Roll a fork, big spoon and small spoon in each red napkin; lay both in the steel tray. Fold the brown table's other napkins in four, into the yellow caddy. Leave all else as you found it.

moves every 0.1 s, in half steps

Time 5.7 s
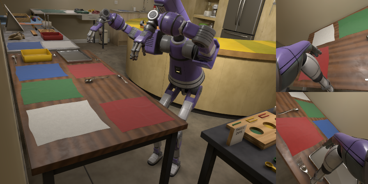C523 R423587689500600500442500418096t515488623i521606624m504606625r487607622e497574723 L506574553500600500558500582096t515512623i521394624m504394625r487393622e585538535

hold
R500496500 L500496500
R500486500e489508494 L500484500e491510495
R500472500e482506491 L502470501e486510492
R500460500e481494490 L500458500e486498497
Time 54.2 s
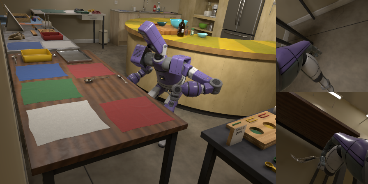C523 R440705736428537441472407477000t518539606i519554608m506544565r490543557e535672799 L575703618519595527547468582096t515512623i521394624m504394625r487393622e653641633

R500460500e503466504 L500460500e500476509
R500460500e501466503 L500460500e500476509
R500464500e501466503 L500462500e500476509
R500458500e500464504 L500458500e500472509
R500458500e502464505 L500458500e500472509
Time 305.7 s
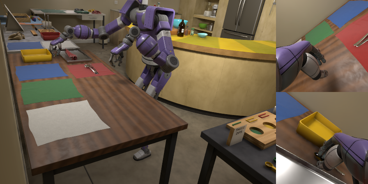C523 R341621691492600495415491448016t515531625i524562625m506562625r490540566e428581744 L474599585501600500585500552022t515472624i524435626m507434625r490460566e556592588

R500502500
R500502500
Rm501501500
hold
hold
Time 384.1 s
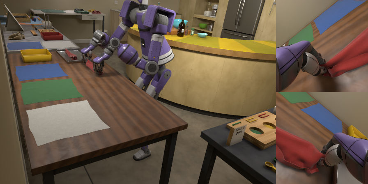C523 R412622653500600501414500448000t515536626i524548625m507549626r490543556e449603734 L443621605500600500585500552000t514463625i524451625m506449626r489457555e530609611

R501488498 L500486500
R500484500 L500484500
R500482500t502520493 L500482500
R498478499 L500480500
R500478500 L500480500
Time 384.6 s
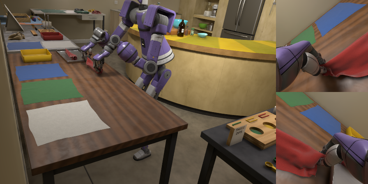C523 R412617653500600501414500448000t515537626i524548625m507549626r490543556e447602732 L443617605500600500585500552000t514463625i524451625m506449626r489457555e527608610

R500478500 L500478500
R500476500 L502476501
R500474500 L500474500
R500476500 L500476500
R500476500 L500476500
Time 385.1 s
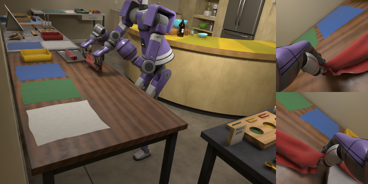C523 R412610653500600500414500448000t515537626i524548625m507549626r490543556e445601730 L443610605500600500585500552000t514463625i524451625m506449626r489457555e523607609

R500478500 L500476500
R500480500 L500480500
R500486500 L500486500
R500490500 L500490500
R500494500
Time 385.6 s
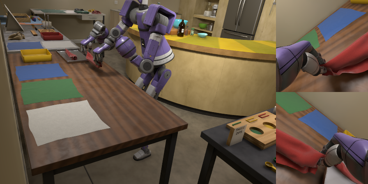C523 R412606653500600501414500448000t515537626i524548625m507549626r490543556e443599728 L443606605500600500585500552000t514463625i524451625m506449626r489457555e520606608

L500498500
hold
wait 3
R493486510 L491486509
R483470518 L483472518
R474462527 L474464527e449482498
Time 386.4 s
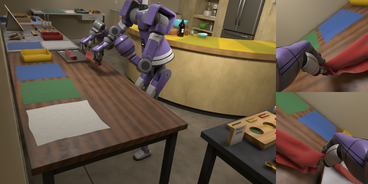C523 R411604654500600501414500448000t515537626i524548625m507549626r490543556e441598728 L441604606500600500585500552000t514463625i524451625m506449626r489457555e516605609

R468462535 L469464536e445472484
R465474540 L468474539e450470482
R466486543 L464486542e458472489
R464494546 L462494545e460472490
R463496548 L463496548e459470487
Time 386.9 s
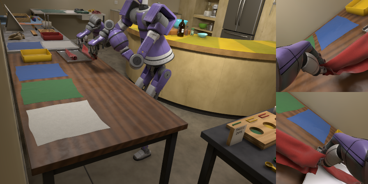C523 R401597665500600500414500448000t515537626i524548625m507549626r490543556e438594736 L431597618500600499585500552000t514463625i524451625m506449626r489457555e503598605

R460498549 L462496550e457466488
R459496551 L460496549e455464491
R460496553 L459498551e454462496
R460498553 L460498553e454460500
R457498554 L459496555e452456506
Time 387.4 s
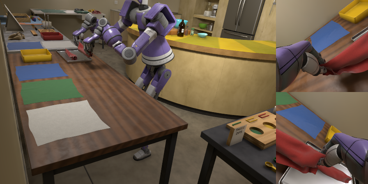C523 R390596679500600501414500448000t515537626i524548625m507549626r490543556e438591747 L421596631500600499585500552000t514463625i524451625m506449626r489457555e491588604

R457498554 L457498554e451456507
R460498553 L458498552e453456511
R460498553 L460498553e456454515
R458498552 L460498553e456452519
R458500552 L459500551e456452522
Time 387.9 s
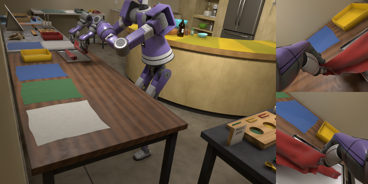C523 R380596692500600500414500448000t515537626i524548625m507549626r490543556e439587756 L410596645500600499585500552000t514463625i524451625m506449626r489457555e478575607

R459500551 L459500551e457450525
R462502550 L460502549e462450528
R460506549 L460506549e464450533
R459508551 L459508551e467450537
R460514549 L460512549e468454542
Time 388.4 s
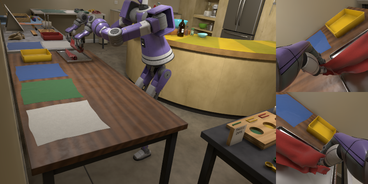C523 R368597707500600501414500448000t515537626i524548625m507549626r490543556e439583761 L398598660501600499585500552000t514463625i524451625m506449626r489457555e467562616

R457514550 L458514548e472456548
R458516548 L458518548e475460555
R462516545 L461518547e480464558
R471514537 L471514537e488480548
R480510525 L481508524
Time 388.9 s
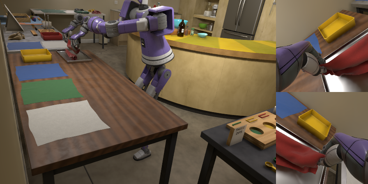C523 R357601720500600500414500448000t515537626i524548625m507549626r490543556e439581763 L387602671500600499585500552000t514463625i524451625m506449626r489457555e462552630

R492506511 L492504511
R496500503
L500500500
hold
hold
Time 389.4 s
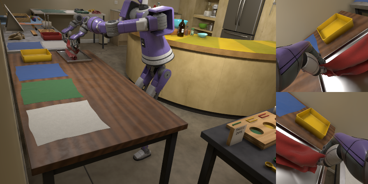C523 R356602721500600501414500448000t515537626i524548625m507549626r490543556e439581763 L386602673500600500585500552000t514463625i524451625m506449626r489457555e461552632

hold
hold
hold
hold
R500508500498500504500 L500508500498500504500
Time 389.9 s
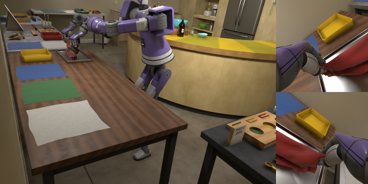C523 R356602721500600501414500448000t515537626i524548625m507549626r490543556e439581763 L386603673500600500585500552000t514463625i524451625m506449626r489457555e461552632

R500516500496500507500 L500516500496500507500
R502522501493500510500 L502522501494500511500
R502524501491500513500 L502524501492500511500
R502526501492500514500 L502526501491500513500
R504522502492500514500 L504524502492500514500
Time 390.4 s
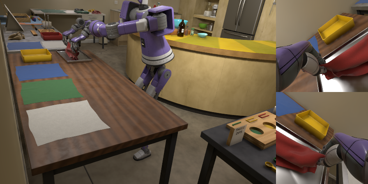C523 R356608721490599495415489449000t515537626i524548625m507549626r490543556e445586764 L386608673491599493585512552000t514463625i524451625m506449626r489457555e462556632

R505520503493500512500 L504520502493500512500e506526501
R507518504494500511500 L507518504494500511500e508528502
R512518507493500510500 L513516509494500511500
R518516512493500510500 L518516512494500511500
R522514514495500509500 L522514514495500509500
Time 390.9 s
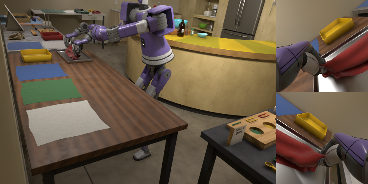C523 R358612722480597488417476450000t515537626i524548625m507549626r490543556e454591766 L388613674480597488583523551000t514463625i524451625m506449626r489457555e464562632

R524514515496500507500 L525512513494500506500e508524502
R522512514497500505500 L523512512495500504500e509526505
R520510513 L520512513e509524505
R521508511 L518510512499500502500e509520505
R521510511 L521510511e509522505
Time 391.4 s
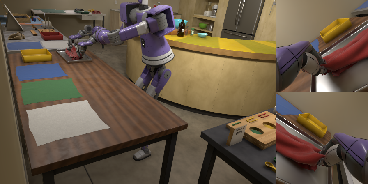C523 R364615726476596486418472450000t515537626i524548625m507549626r490543556e463594769 L394616678476596485582528550000t514463625i524451625m506449626r489457555e466568633

R519510510 L521510511e509522505
R518512512 L519512510e509522505
R517512511502500496500 L517512511503500495500e511520506
R516514509505500491500 L515512510505500491500e511518506
R511512506505500491500 L511512506504500493500e509518505
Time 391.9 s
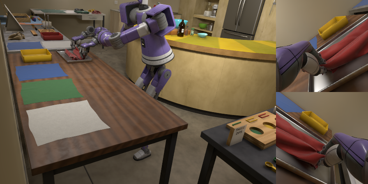C523 R369618729478597487417475450000t515537626i524548625m507549626r490543556e467594771 L399619681479597487583525550000t514463625i524451625m506449626r489457555e469573635

R507510504 L507510504503500495500e507516504
hold
R502500501
hold
hold
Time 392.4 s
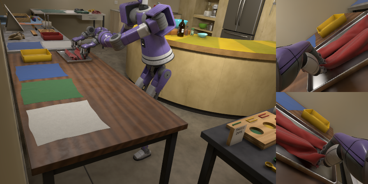C523 R370620730480597488417477450000t515537626i524548625m507549626r490543556e467594771 L400620681481597488583522551000t514463625i524451625m506449626r489457555e470575635

R496500498503500495500 L496500498502500496500
R493502496506500492500 L495502497504500493500
R491502495507498490500 L491502495506500489500
R489500494507500488500 L490502493508500489500
R491500495506500489500 L492502494507500490500
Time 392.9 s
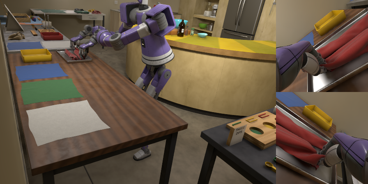C523 R368620729489599494415487449000t515537626i524548625m507549626r490543556e462592771 L399621680489599493585513552000t514463625i524451625m506449626r489457555e469574635

R495500497504500493500 L493502496504500493500
L498500499502500496500
L500500500
hold
hold
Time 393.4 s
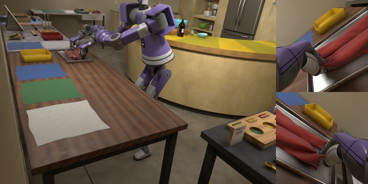C523 R368620728491599495415489448000t515537626i524548625m507549626r490543556e459591771 L398621680491599494585510552000t514463625i524451625m506449626r489457555e469574635

Rt501517494i498495498m499494496r500500501 Lt502486495i498506498m500506497r500500501
Rt501504497i500506501m500506499r500499504 Lt501498498i501492502m500495499r501501505
Rt500490499i501518501m500519499r500500507 Lt501511499i501482501m500487499r501503507
Rt500483499i500521501m500522499r500498508 Lt501516500i500478500m500481500r500501506
Ri500518500r500498506 Lt500516500i500482498m500483500r500501506
